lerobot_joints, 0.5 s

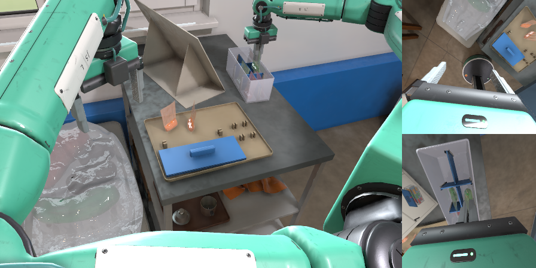R joints 94 54 -102 72 -87 84 -129, 676 -476 921, -3 -4 -100, -54 -84 5, 2. L joints 114 51 -91 104 -71 104 -125, 539 266 1160, 0 0 -100, 0 -100 0, 110. Torso joints 606. Base. Camera 128 510 1530, 46 -57 -68, -75 -66 5
{"right_j1.pos": 94.0, "right_j2.pos": 53.8, "right_j3.pos": -102.1, "right_j4.pos": 72.4, "right_j5.pos": -87.0, "right_j6.pos": 84.3, "right_j7.pos": -128.8, "right_grip.pos": 2, "left_j1.pos": 114.2, "left_j2.pos": 51.1, "left_j3.pos": -90.6, "left_j4.pos": 103.9, "left_j5.pos": -70.6, "left_j6.pos": 103.9, "left_j7.pos": -125.0, "left_grip.pos": 100, "t1.pos": 606.4, "forward.pos": 0.0, "left.pos": 0.0, "turn_left.pos": 0.0}

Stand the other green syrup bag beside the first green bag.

{"right_j1.pos": 90.2, "right_j2.pos": 51.6, "right_j3.pos": -105.2, "right_j4.pos": 70.6, "right_j5.pos": -88.8, "right_j6.pos": 79.8, "right_j7.pos": -128.0, "right_grip.pos": 5, "left_j1.pos": 114.5, "left_j2.pos": 51.0, "left_j3.pos": -90.4, "left_j4.pos": 103.6, "left_j5.pos": -70.4, "left_j6.pos": 104.2, "left_j7.pos": -125.0, "left_grip.pos": 100, "t1.pos": 601.9, "forward.pos": 0.0, "left.pos": 0.1, "turn_left.pos": 0.0}
